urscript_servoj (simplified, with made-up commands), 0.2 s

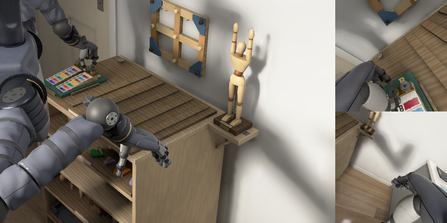R joints 107 108 -83 137 -83 73 -169, 341 -361 256, 0 0 -100, 94 34 0, 96, tips 15 -12 123, 21 106 124, 4 106 125, -13 107 122, -28 104 102. L joints 5 126 -61 126 5 -23 130, 311 544 78, 0 -1 -100, -84 -55 0, 14, tips 16 -26 124, 15 -66 125, 7 -44 63, -10 -42 56, -22 -41 51. Torso joints 644. Base. Camera 126 -1453 1109, 21 82 -53, 97 -23 4
right: servoj([1.8714, 1.8829, -1.4419, 2.3988, -1.4498, 1.2817, -2.9409])
right: rq_move(0)
right: set_thumb([0.015, -0.012, 0.123])
right: set_index([0.021, 0.106, 0.124])
right: set_middle([0.004, 0.106, 0.125])
right: set_ring([-0.013, 0.107, 0.122])
right: set_little([-0.028, 0.104, 0.102])
left: servoj([0.0849, 2.2034, -1.0685, 2.2068, 0.0876, -0.3992, 2.2680])
left: rq_move(217)
left: set_thumb([0.016, -0.026, 0.124])
left: set_index([0.015, -0.066, 0.125])
left: set_middle([0.007, -0.044, 0.063])
left: set_ring([-0.010, -0.042, 0.056])
left: set_little([-0.022, -0.041, 0.051])
set_torso([0.644])
set_base([0.000, 0.000, 0.0000])

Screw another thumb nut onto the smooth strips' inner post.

right: servoj([1.8713, 1.8825, -1.4420, 2.3970, -1.4484, 1.2818, -2.9421])
left: servoj([-0.1188, 2.2184, -0.8267, 2.2681, 0.5269, -0.7247, 2.4143])
left: rq_move(215)
left: set_thumb([0.017, -0.026, 0.124])
left: set_index([0.015, -0.067, 0.125])
left: set_middle([0.007, -0.044, 0.065])
left: set_ring([-0.010, -0.042, 0.057])
left: set_little([-0.022, -0.040, 0.052])
set_base([0.000, 0.000, 0.0002])
